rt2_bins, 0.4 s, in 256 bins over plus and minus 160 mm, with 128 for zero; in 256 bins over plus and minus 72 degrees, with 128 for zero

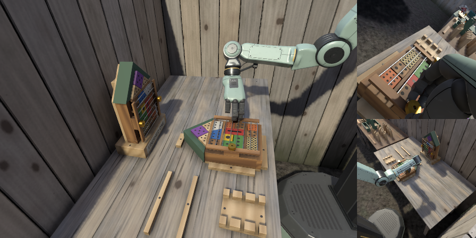R 586 22 111, 0 0 -100, 2 100 0, 19, tips 19 36 149, 30 75 149, 8 74 149, -14 48 76. Base. Camera 698 751 637, 15 -79 -59, -99 -11 -10

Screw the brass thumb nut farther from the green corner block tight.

0 128 128 128 128 128 76 245 128 128 128 128 127 128 128 128 128 128 128 125 128 128 128
